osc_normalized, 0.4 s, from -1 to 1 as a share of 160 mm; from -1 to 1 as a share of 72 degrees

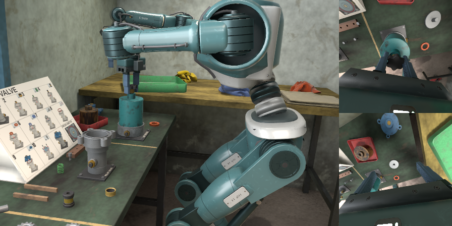R 533 -321 882, -1 0 -100, -16 -99 0, 110. L 405 -98 814, -1 -1 -100, -45 -89 1, 38. Base. Camera 77 1071 1057, 14 -95 -26, -99 -16 5

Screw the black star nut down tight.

[0.000, 0.000, 0.000, 0.000, 0.000, 0.000, -1.00, 0.001, -0.001, -0.002, -0.003, -0.003, -0.646, 0.41, 0.000, 0.000, 0.000]
